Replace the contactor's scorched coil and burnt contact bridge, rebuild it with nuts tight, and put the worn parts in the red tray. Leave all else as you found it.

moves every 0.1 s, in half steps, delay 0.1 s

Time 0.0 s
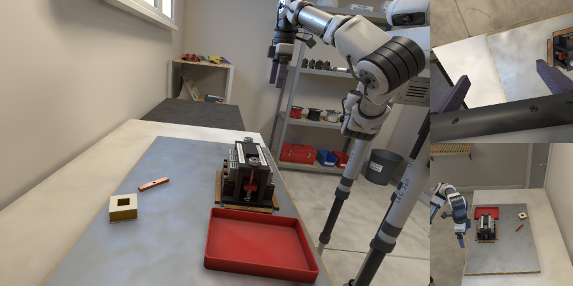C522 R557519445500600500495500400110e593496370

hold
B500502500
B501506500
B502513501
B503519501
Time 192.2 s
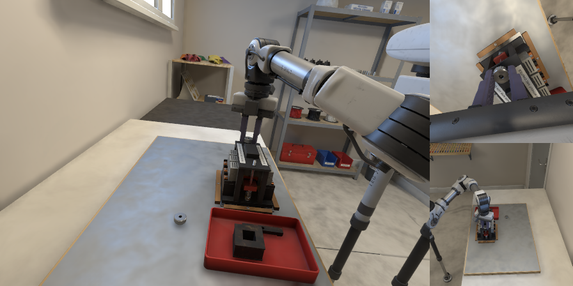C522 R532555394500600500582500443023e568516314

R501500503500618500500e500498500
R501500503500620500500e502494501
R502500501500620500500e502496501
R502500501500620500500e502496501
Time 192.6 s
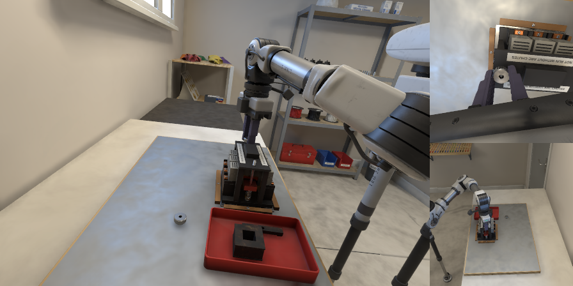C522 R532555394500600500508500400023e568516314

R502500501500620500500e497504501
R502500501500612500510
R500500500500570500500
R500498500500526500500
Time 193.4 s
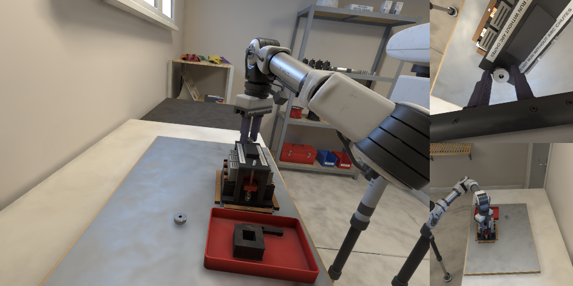C522 R532555394500600500429500430033e566520314

hold
hold
R500500500500450500500
R500500500500400500500e522454499
R500500500500382500500
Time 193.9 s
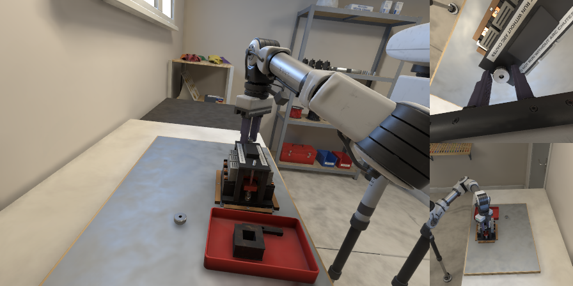C522 R532555394500600500449500414033e568515314

R500498500500382500500
R500500500500382500500e517470501
R500500500500382500500e508486501
R500500500500380500500e503494499
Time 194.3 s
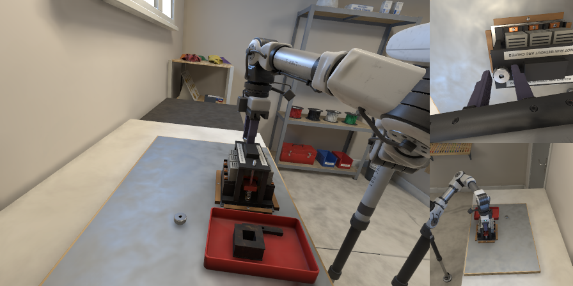C522 R532555394500600500534500406033e572508315

R500500500500380500500e496506498
R500500500502382501500e503500499
R500500500500382500500e503498499
R502500501500380500500e498504499
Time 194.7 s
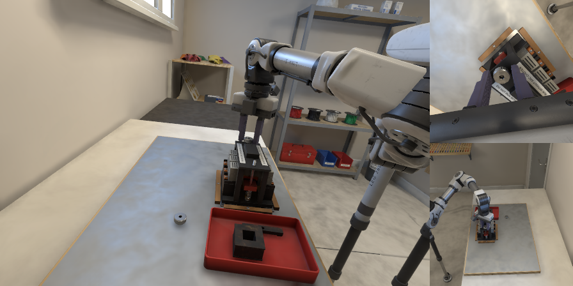C522 R532555394500600500594500467033e572507314

R500500500500380500500e498504499
R500500500500382500500e500500500
R500500500500382500500e500500500
R500500500500382500500e503498499
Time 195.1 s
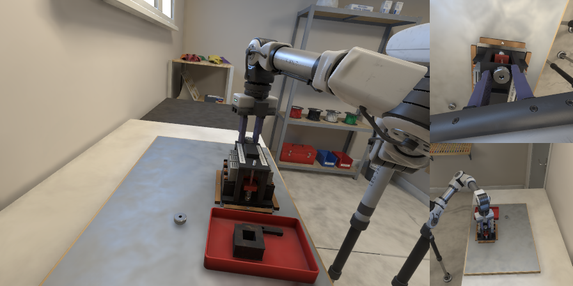C522 R532555394500600500590500543033e572508314

R500500500500380500500e500500500
R500500500500380500500e500500500
R500500500500382500500e502496501
R500500500500382500500e498504499
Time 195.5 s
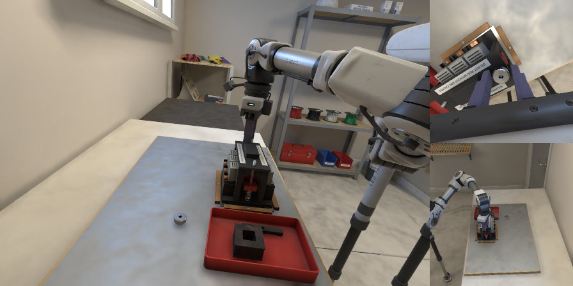C522 R532555394500600500513500599033e572507314

R500500500500380500500e500500500
R500502500500380500500e502496501
R500500500500382500500e498504499
R500500500500382500500e502496501
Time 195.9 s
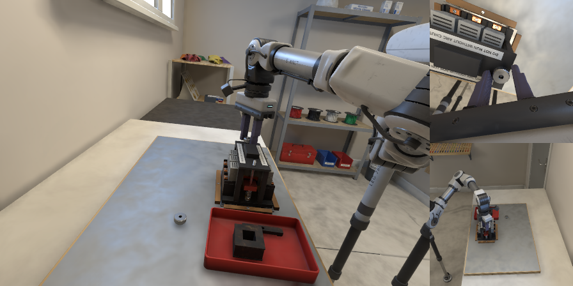C522 R532555394500600500431500572033e572508314

R500500500500390500478e499500502
R500500500500430500500
R500500500500474500500
hold
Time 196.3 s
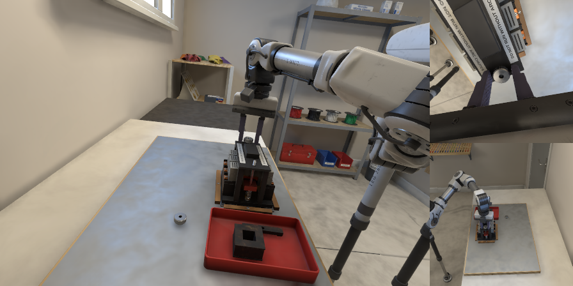C522 R532555394500600500401500516030e573507314

hold
hold
R500500500500508500490
R500500500500550500500e483530499
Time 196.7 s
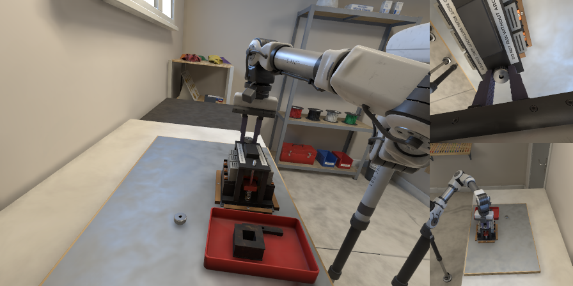C522 R532555394500600500401500517024e573507314

R500500500500594500500
R500500500500614500500
R500500500500618500500e487526501
R500500500500620500500e497504501
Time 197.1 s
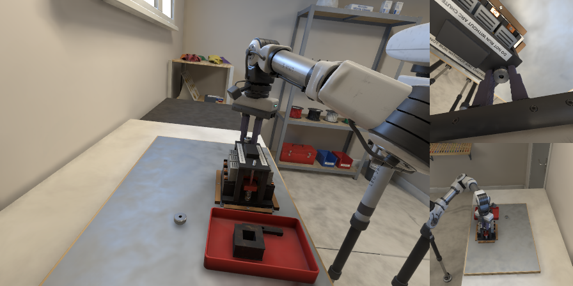C522 R532555394500600500434500575024e568516314

R500500500500620500500e500500500
R500500500500618500500e502494501
R499500502500618500500e497502501
R499500502500620500500e500498500
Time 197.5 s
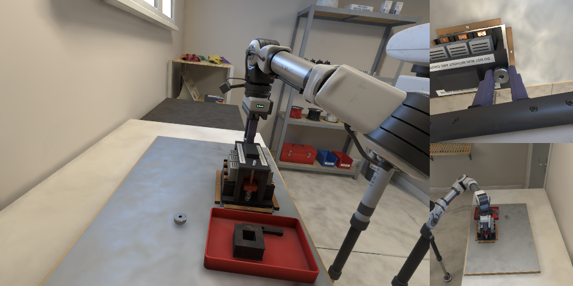C522 R532555394500600500506500600024e568515314

R499500502500620500500e497502501
R499500502500620500500e498504499
R499500502500620500500e500500500
R499500502500618500500e497504501
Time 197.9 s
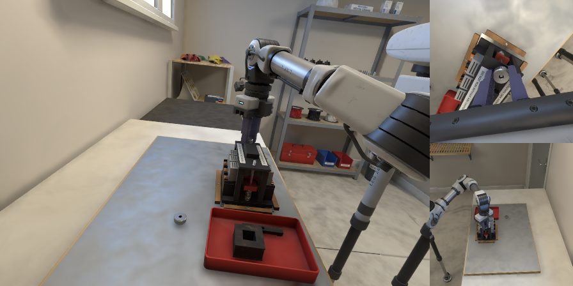C522 R532555394500600500587500548024e568516314

R499500502500618500500e500498500
R499500502500620500500e498502499
R499500502500620500500e500500500
R499500502500620500500e500500500
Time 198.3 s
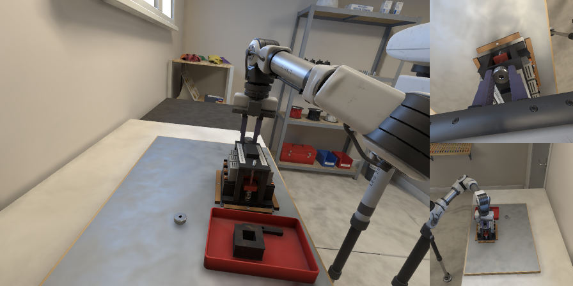C522 R532555394500600500593500463024e568516314

R499500502500618500500e500500500
R501500503500618500500e503494499
R501500503500620500500e502494501
R500500500500620500500e500500500
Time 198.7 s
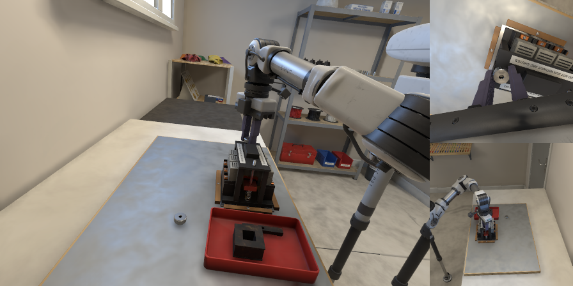C522 R532555394500600500530500405024e568516314

R500500500500622500500e500500500
R499500502500624500500e496508500
R499500502500614500500
R499500502500572500500
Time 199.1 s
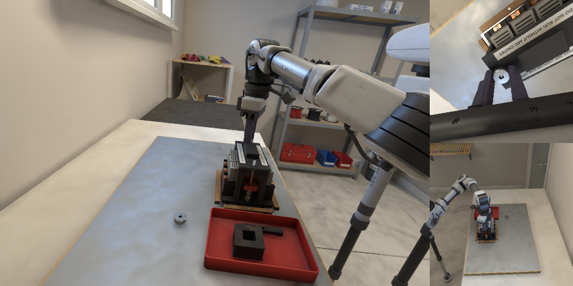C522 R532555394500600500446500416025e567518314

R500500500500528500500
hold
hold
R502500501500500500510
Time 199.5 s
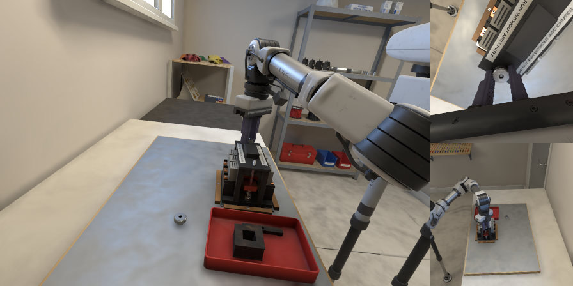C522 R532555394500600500429500430024e566520314

hold
hold
hold
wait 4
R500480500
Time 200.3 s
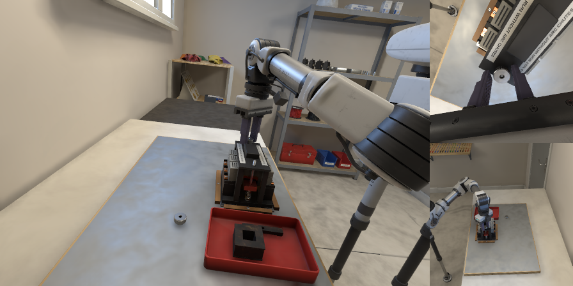C522 R532555394500600500429500430034e566520314

R497462497500496500504e507474503
R482454477500470500500
R466460452500438500500
R451474432500414500500
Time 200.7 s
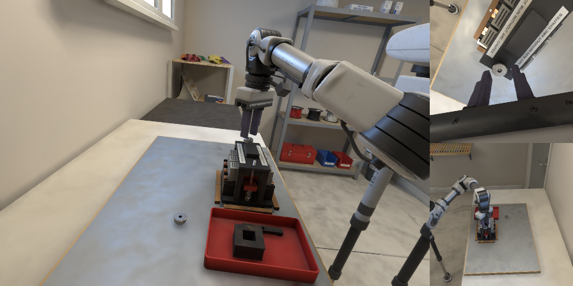C522 R529547390500600500441500419037e570514313

R443490422500400500500
R440500419500394500500e540470485
R441506421500392500500
R445510426500390500500
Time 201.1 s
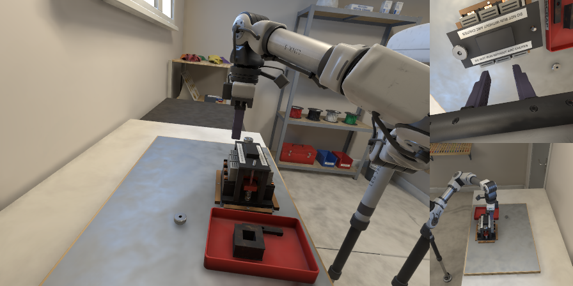C522 R519545376500600500502500400038e576509311

R447514426499390502500
R447518426499390502500
R446524428499392502500e500510496
R447534431500392500500e492522494
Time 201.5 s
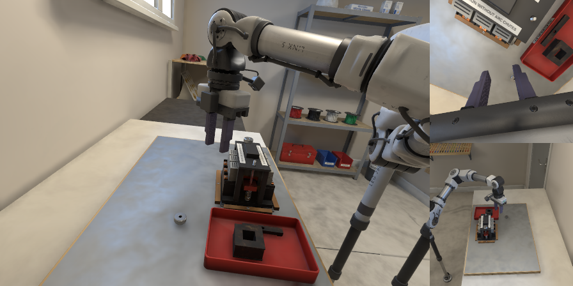C522 R507548360500600500575500434038e580505310

R450546434500392500500
R457560439499392502500
R465572450499398502500
R477570468500420500500
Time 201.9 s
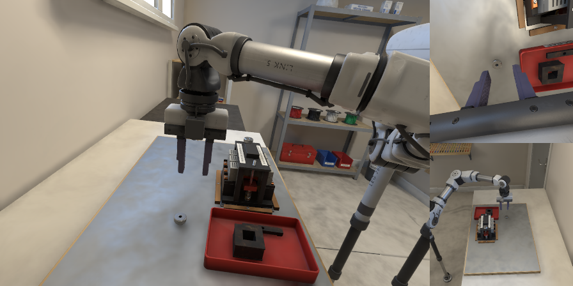C522 R496560344500600500598500519038e578510309

R488558484500444500500
R494540493499464502500
R499526497499478502500
R500514500500490500500
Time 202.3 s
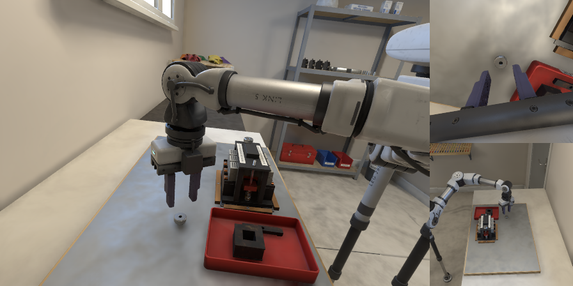C522 R493571340500600500584500554038e577513308

hold
R500500500500500500500
hold
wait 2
R499520502
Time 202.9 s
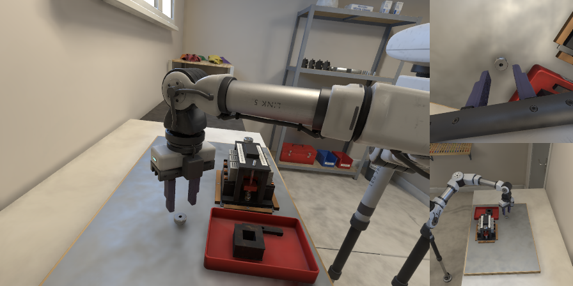C522 R493572340500600500582500557038e577513308

R499540502
R499542502
R500532500
R500524500
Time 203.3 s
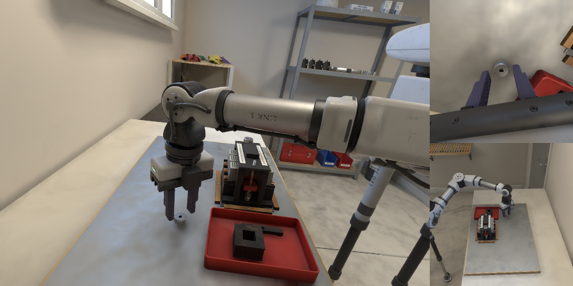C522 R493580341500600500582500557038e576516307

R500518500
hold
hold
R500500500500500500474
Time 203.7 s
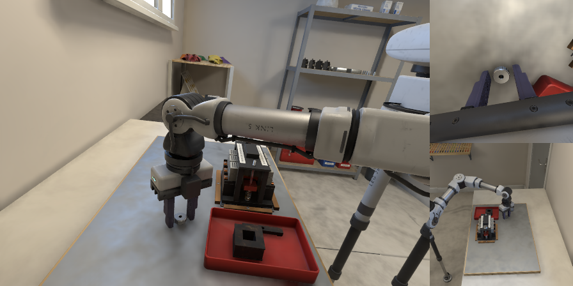C522 R493583341500600500582500557038e576517307

R500500500
hold
hold
hold
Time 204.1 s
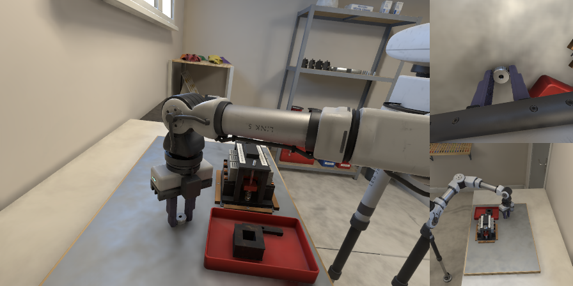C522 R493583341500600500582500557024e576517307

hold
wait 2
R500490500
R502476501500494500500
R504446502500462500500
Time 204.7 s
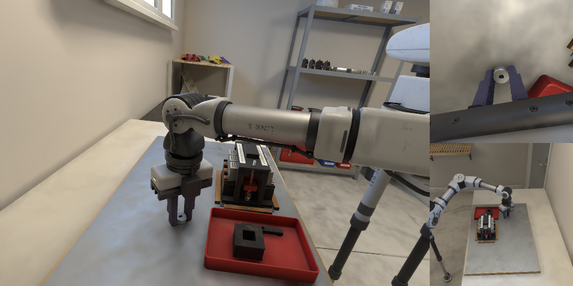C522 R493582341500600500582500557023e576517307

R507422505500428500500e511472505
R516412509500406500500e512484499
R525418513500396500500e517482497
R536426518500394500500e519482495
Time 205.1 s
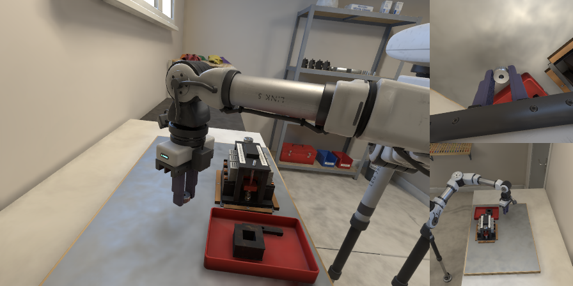C522 R496565342500600500539500592023e579511307

R544436524500394500500e528472497
R551448527501392498500e529478493
R557456530501392498500e533474495
R562464532501392498500e535484489
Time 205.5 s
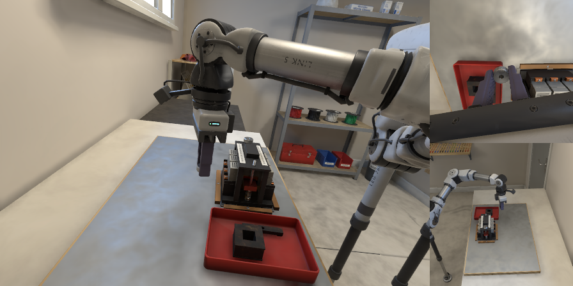C522 R504553346500600500471500596023e584507306

R567472536500392500500e535486489
R573480539500394500500e536490488
R574486539501400498500e531502485
R564492533501418498500e526500490
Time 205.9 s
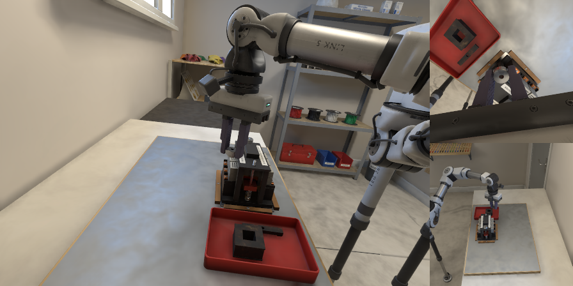C522 R519546354499600499411499546023e592503304

R550498526501440498500e521500492
R535500520501460498500e510506493
R523500512501476498500e503510493
R510500507500488500500e500508496
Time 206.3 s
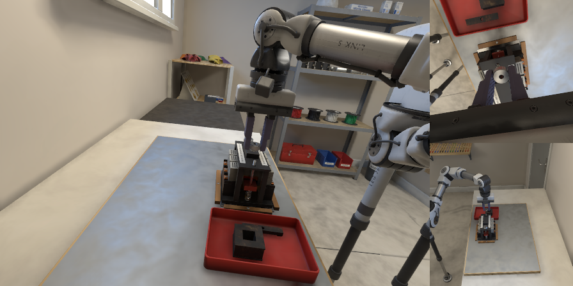C522 R531545360500600500400500497023e596504302

R504500502500496500500e502504496
hold
hold
hold
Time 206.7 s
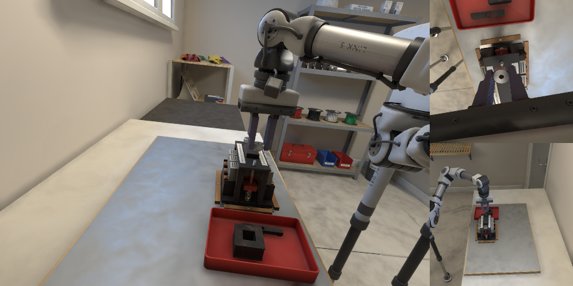C522 R531545361500600500400500494023e596505302

hold
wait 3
R499522502
R499542502
R498544499
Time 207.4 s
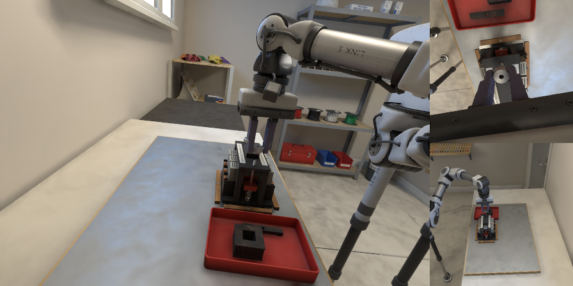C522 R531548361500600500400500494023e596505301

R500534500
R500520500502500501500
hold
hold
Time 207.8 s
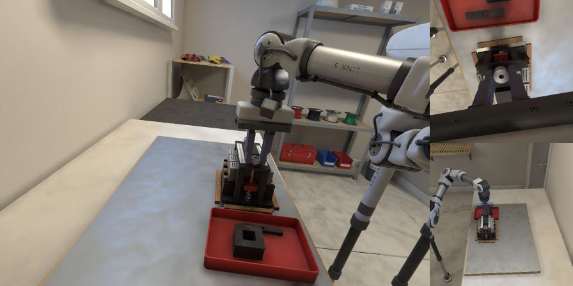C522 R531554361500600500400500494023e596508300

R500506500500548500500
R500506500500596500500
R499504502500616500500
R499504502500618500500e489526495
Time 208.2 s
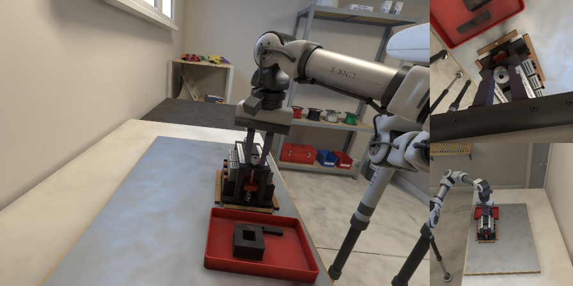C522 R531554361500600500408500538023e594512299

R499504502500618500500e498504499
R499504502500616500500e498504499
R499506502500618500500e501502498
R499506502500618500500e498506499
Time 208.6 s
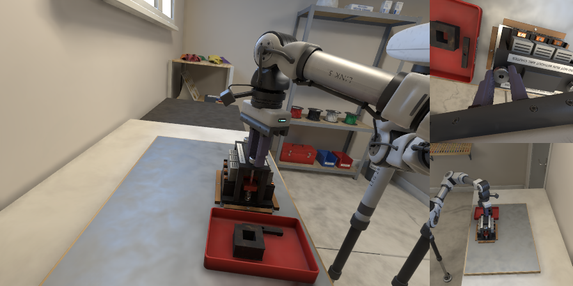C522 R531554361500600500480500598023e593516299

R499504502500618500500e500500500
R499504502500618500500e501502498
R499504502500618500500e500500500
R499504502500618500500e502496501
